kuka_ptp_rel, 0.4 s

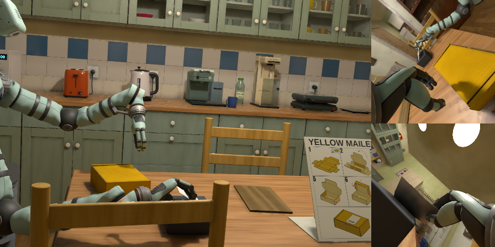R joints 26 19 33 90 88 -34 -54, 634 -443 102, 87 3 -50, 50 2 87, 0, tips 13 37 103, 18 45 105, 3 46 104. L joints 72 27 -22 75 107 -108 -13, 608 54 139, 9 -2 -100, -3 100 -3, 33, tips 12 -16 104, 18 -62 105, 3 -62 105. Torso joints 158. Base. Camera 245 -1484 460, 33 94 -14, 95 -32 8

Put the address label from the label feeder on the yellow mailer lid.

R: PTP_REL {A1 1.95, A2 1.50, A3 0.26, A4 6.35, A5 -12.79, A6 -3.61, A7 17.19}
R: SET_index({index_x -0.2, index_y -1.1, index_z -0.1})
R: SET_middle({middle_x 0.0, middle_y -1.3, middle_z 0.3})
L: PTP_REL {A1 0.09, A2 0.04, A3 0.00, A4 0.02, A5 0.07, A6 -0.05, A7 0.08}
L: GRIP(33.1)
